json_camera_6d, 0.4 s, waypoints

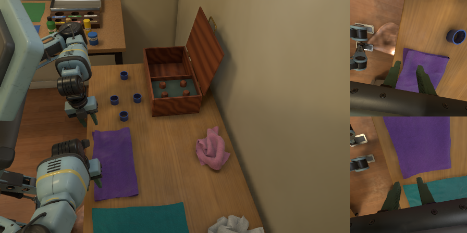R -280 235 932, 10 64 76, 97 -22 6, 35. L -345 25 1113, 9 64 77, 98 -21 6, 35. Base. Camera 959, 7 -66 -74
{"right": {"position": [-0.280, 0.235, 0.932], "rotation": [-0.209, -0.737, 0.643, 0.973, -0.223, 0.060], "gripper": 0.035}, "left": {"position": [-0.345, 0.025, 1.113], "rotation": [-0.195, -0.742, 0.641, 0.977, -0.207, 0.058], "gripper": 0.035}, "base": [0.000, 0.000, 0.000]}

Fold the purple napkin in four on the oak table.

{"right": {"position": [-0.278, 0.234, 0.931], "rotation": [-0.290, -0.720, 0.630, 0.953, -0.276, 0.123], "gripper": 0.043}, "left": {"position": [-0.330, 0.026, 1.104], "rotation": [-0.121, -0.750, 0.650, 0.990, -0.143, 0.018], "gripper": 0.040}, "base": [0.000, 0.000, 0.000]}
